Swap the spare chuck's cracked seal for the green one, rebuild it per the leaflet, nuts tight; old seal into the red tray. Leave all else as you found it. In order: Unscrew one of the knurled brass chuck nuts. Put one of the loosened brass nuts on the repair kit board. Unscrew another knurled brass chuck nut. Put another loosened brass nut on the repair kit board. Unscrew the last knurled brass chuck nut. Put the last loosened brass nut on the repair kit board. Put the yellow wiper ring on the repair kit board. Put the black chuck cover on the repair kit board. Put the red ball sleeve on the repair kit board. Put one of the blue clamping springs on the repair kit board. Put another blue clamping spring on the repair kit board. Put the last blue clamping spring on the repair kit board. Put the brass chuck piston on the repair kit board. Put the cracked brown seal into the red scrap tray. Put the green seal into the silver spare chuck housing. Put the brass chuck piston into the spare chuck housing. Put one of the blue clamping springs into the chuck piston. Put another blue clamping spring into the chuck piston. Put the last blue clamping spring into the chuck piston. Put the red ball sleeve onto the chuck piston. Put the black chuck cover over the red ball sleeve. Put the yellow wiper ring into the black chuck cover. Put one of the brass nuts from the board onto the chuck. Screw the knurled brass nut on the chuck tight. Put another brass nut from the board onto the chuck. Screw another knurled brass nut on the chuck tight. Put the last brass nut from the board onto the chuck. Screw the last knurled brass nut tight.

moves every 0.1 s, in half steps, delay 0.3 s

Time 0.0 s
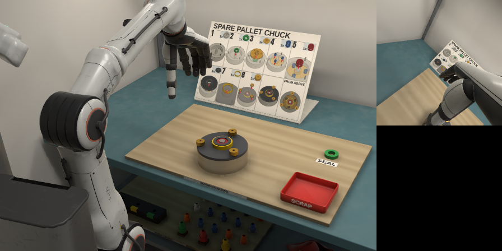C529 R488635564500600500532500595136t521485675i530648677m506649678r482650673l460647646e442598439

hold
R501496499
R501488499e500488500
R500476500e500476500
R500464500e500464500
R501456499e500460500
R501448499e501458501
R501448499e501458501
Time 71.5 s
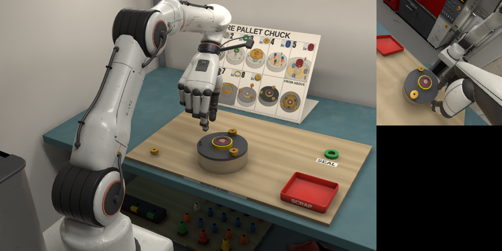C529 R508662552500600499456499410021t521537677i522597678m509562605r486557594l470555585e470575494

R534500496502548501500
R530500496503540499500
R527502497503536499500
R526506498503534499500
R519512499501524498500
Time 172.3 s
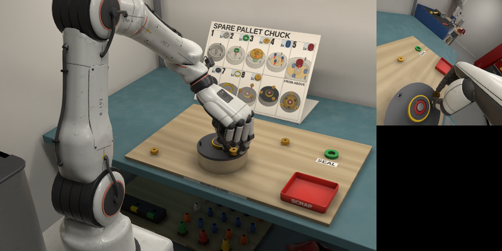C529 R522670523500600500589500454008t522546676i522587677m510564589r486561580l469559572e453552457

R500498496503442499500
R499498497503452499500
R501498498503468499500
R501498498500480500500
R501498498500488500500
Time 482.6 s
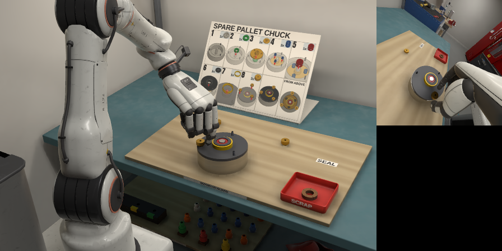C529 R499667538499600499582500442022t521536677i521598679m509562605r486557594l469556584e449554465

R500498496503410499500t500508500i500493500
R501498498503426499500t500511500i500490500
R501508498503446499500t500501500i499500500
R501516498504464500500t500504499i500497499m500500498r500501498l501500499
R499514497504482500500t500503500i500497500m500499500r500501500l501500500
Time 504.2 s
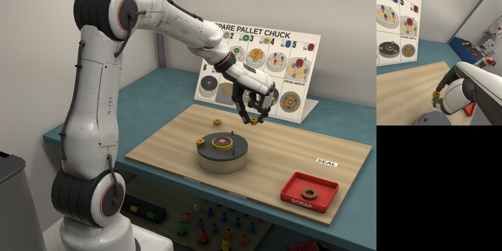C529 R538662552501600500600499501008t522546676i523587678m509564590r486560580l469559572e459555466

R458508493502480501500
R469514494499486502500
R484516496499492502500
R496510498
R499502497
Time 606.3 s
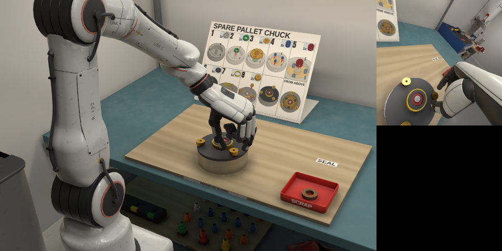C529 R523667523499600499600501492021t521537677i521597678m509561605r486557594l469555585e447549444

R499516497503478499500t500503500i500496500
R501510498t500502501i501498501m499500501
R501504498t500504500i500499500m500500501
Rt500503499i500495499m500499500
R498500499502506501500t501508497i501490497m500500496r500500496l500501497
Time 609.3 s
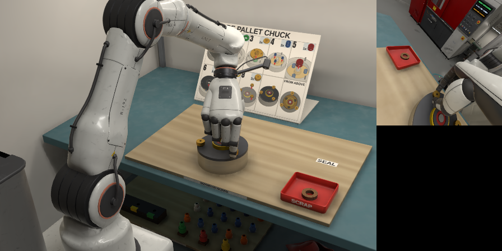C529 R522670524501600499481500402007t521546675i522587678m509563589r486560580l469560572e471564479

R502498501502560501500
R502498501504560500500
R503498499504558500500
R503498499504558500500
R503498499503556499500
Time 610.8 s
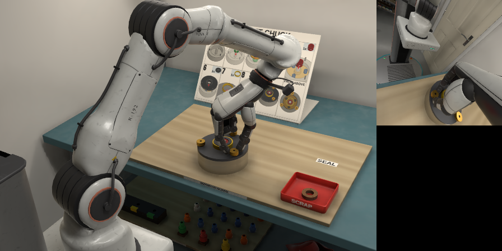C529 R522670525499600500401499488005t519547675i522584678m509564589r485561579l468560572e483567472

hold
R499498497500500500500
hold
hold
hold
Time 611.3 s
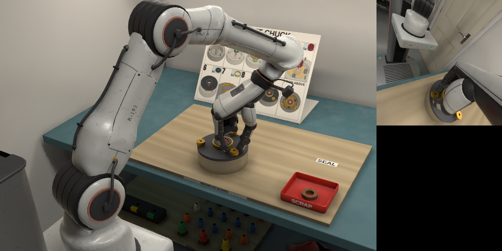C529 R522670525499600501400499491005t519547675i522584678m509564589r485561579l468560572e483566471

hold
R502498492t504506498i500494498
R503498490t499500500i500500501
R504498489t500499500i500501500
Rt501498500i500501499
Rt502498500i500500499
Rt501498500i500500499
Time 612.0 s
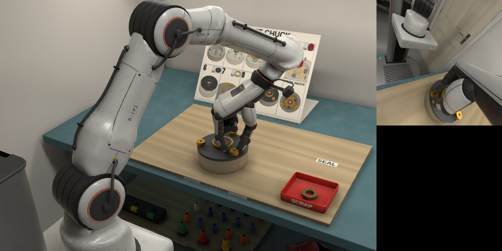C529 R522670526499600501400499491006t519547675i522585678m509564589r485561579l468560572e483566471

Rt501491501i499508500m500497504r501498505l500498504
Rt501492501i499510500m500499505l500499505
Rt501495501m500499510r501498510l500498505
Rt501499500i500503500r500498507l502497505
Ri500499500m500500504r499500505l502497505
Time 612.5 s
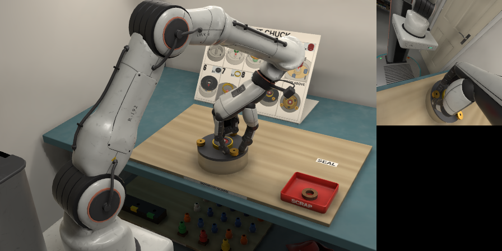C529 R523670524499600500400499491013t520542676i522590678m509563590r486560580l468559573e483566471

Rm499500503r499500503l500501504
Rm499500503r500500503l500501504
Rt500499500l500500503
Rm500500503r500499502l501499501
Rm500500503l501499501
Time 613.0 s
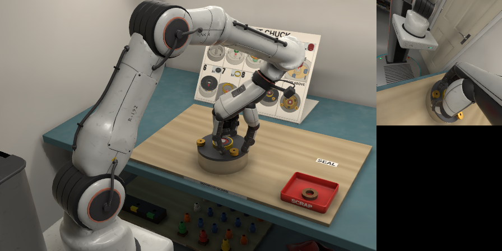C529 R523670525499600500400499491021t521537676i521597678m509562600r486558591l470556581e484566471

R498492499m500500503
R498482499
R496470498499496497500t500494500i500505500
R499460497499488497500t500488500i500511500
R501458494499478497500t500484500i500516500
R506468489500468500500t500483500i500517500
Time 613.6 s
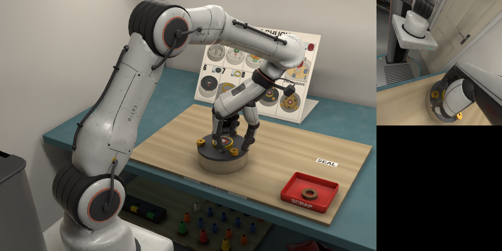C529 R523668525499600500400499491022t521536676i521597678m509561604r486557594l470555585e483566471

R507476488499458502500t500487500i500513500
R509482489497454501500
R509480489498448499500
R510478485498442499500
R510476482496436500500
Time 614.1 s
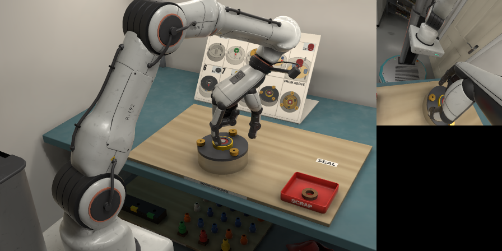C529 R524659523500600501405500468053t521515677i521618678m509562605r486557594l470555585e481565471

R511476481496432500500
R511476483496432498500
R512474482498432499500
R512474482498430499500
R512474482496432498500
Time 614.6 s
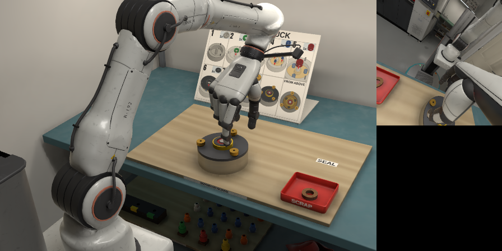C529 R527653519500600501437501422057t521512677i521621678m509562605r486557594l470555585e476564473

R511474481496432498500
R512474479498432499500
R513474480498430499500
R513472480498430499500
R512474482499434497500
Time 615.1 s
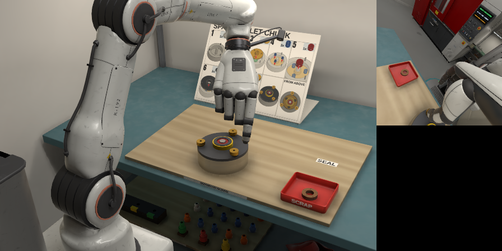C529 R530647515500600501497501400057t521512677i521621678m509562605r486557594l470555585e466557467

R512474482499434497500
R512474482501432498500
R513472480501432498500
R511474481501436498500
R510478482501444498500
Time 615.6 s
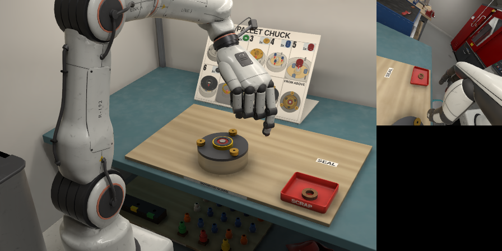C529 R534640510500600500558500418057t521512677i521621678m509562605r486557594l470555585e453551452

R509482487501456498500
R507488492501470498500
R503492495501484498500
hold
hold
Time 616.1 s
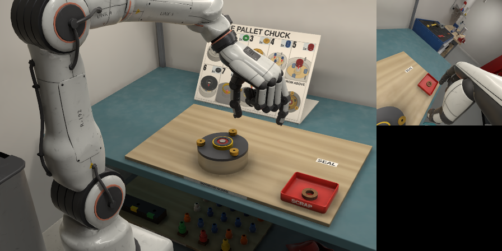C529 R537634506499600500592501461057t521512677i521621678m509562605r486557594l470555585e442549435

hold
hold
hold
hold
hold
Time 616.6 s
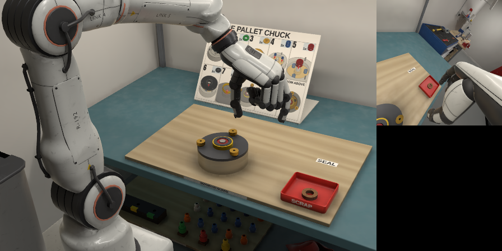C529 R538633505500600500594500467057t521512677i521621678m509562605r486557594l470555585e440549433

hold
hold
hold
hold
hold
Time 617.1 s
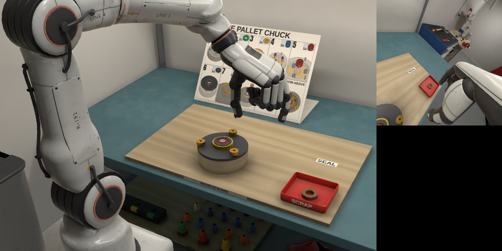C529 R538633505500600500594500467057t521512677i521621678m509562605r486557594l470555585e440549433

done
